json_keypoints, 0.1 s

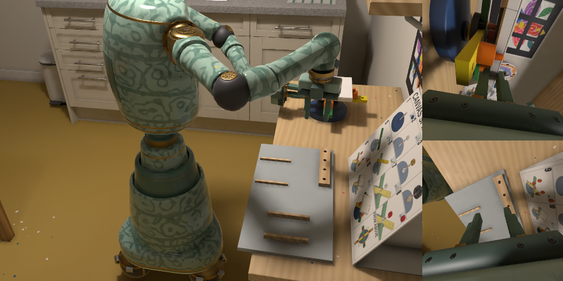R 378 -492 171, 0 0 -100, 75 -66 0, 43. L 481 -244 97, 73 -69 2, -2 1 100, 15. Base. Camera -225 -1453 870, 23 79 -57, 95 -31 -5
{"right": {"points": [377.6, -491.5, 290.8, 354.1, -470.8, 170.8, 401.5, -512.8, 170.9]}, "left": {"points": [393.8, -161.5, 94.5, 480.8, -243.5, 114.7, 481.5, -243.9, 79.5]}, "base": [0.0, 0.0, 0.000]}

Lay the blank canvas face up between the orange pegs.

{"right": {"points": [377.7, -491.5, 290.8, 354.2, -470.9, 170.7, 401.6, -512.8, 170.9]}, "left": {"points": [394.2, -161.7, 94.1, 481.1, -243.7, 120.6, 482.0, -244.2, 72.5]}}
